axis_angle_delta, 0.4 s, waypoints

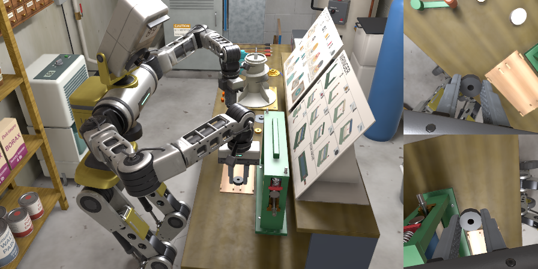R 455 -222 222, 0 2 -100, -99 -11 0, 28. L 361 245 193, 0 0 -100, 63 -77 0, 28. Base. Camera 551 -1046 949, -19 80 -57, 98 21 -3

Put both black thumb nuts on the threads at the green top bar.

right position: 8.8 1.9 5.8; rotation: 0.00 -0.01 1.00 42.9; gripper: 2.4
left position: 7.3 -6.4 6.7; rotation: 0.00 0.01 1.00 27.7; gripper: 2.4
base: 0.0 0.0 0.0
